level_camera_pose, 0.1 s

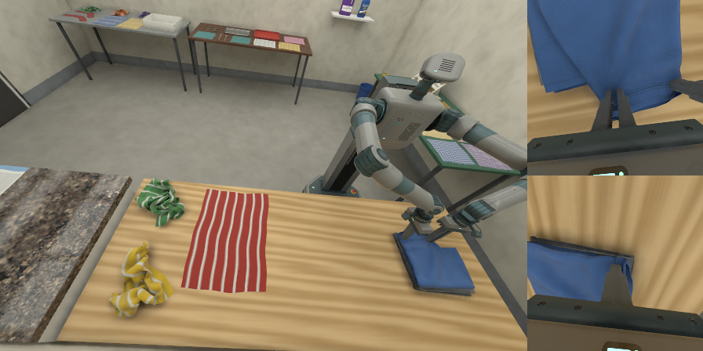R 828 894 383, 17 97 -15, 6 14 99, 0. L 965 896 376, -14 98 -13, -99 -13 6, 10. Base. Camera 1752, 8 77 63, 99 -11 0
R707723346517597485506514599000 L741724344486598487401487506010 B500500500

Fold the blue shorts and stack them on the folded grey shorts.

R707724350517597485506514599000 L742724348486598488401486506010
